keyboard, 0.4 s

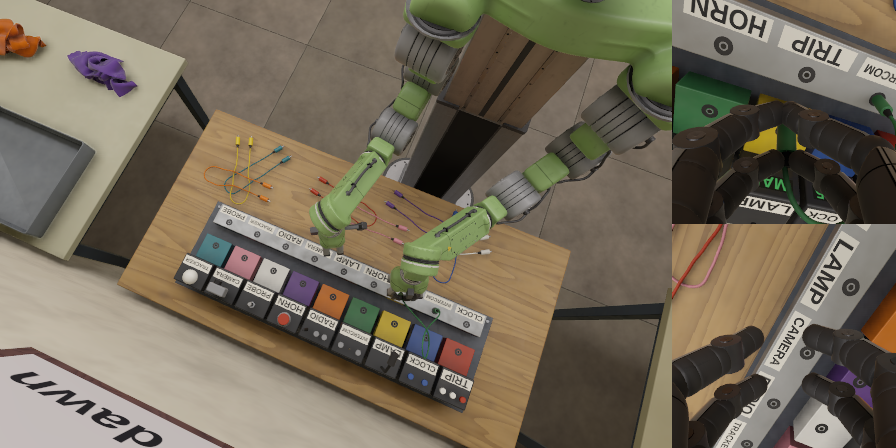R -14 1073 229, 0 100 0, 11 0 -99, 24, tips 18 -20 146, 18 20 147, -18 20 147, -18 -20 147. L 179 1074 84, -1 98 -20, 100 -1 -8, 0, tips 18 4 146, 18 -6 147, -18 -7 147, -18 11 147. Base. Camera 1237, 0 97 25, 100 0 0

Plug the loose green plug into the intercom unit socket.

L> a63 f13 s17 k12 e10 j3
